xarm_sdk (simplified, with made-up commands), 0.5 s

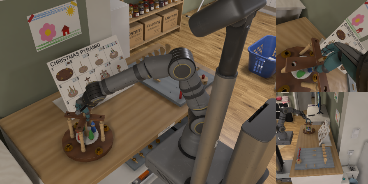R 446 281 165, 0 0 -100, 99 -10 0, 44, tips 13 11 104, 20 68 105, 5 67 105. Base. Camera -307 704 971, 56 -54 -63, -69 -72 1
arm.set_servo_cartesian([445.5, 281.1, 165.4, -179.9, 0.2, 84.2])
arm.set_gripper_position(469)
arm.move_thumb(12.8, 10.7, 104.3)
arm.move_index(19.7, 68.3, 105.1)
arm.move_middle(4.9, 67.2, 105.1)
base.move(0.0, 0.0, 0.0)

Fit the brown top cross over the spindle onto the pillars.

arm.set_servo_cartesian([445.3, 282.6, 157.1, -179.9, 0.3, 84.7])
arm.set_gripper_position(307)
arm.move_thumb(14.2, 33.8, 99.4)
arm.move_index(21.3, 58.2, 104.0)
arm.move_middle(3.7, 55.1, 102.1)
base.move(0.0, 0.1, 0.0)
